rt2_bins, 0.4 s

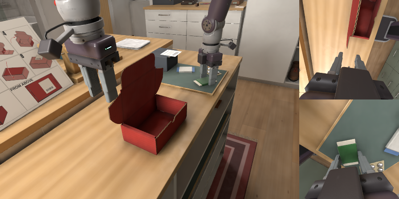R 411 -334 25, 1 0 -100, 78 -63 1, 53. L 502 157 199, 1 -5 -100, -100 4 -1, 40. Base. Camera 206 411 407, 48 -70 -53, -85 -52 -7

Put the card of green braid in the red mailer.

0 130 143 151 129 129 114 175 128 127 128 128 128 128 146 128 128 128
